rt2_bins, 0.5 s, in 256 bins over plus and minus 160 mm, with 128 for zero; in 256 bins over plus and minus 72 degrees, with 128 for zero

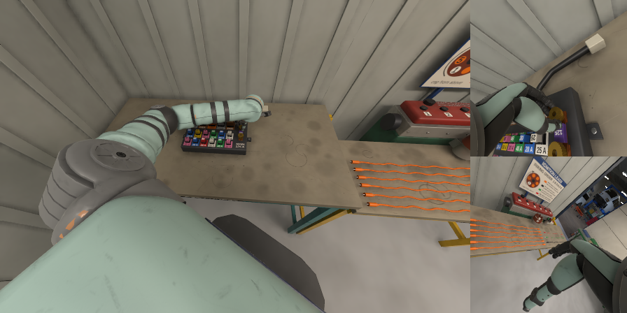R 355 -473 398, 0 0 -100, 91 -42 0, 81, tips 13 -10 103, 18 89 104, 3 90 105. L 508 330 71, 0 0 -100, -49 -87 0, 19, tips 12 -22 105, 18 -55 106, 3 -51 105. Base. Camera 65 40 599, 45 33 -83, 57 -82 -2

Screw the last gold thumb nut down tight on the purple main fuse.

0 128 128 128 128 128 128 0 128 128 128 128 128 128 128 128 128 128 128 128 128 128 128 253 132 101 111 127 149 117 128 141 123 128 128 128
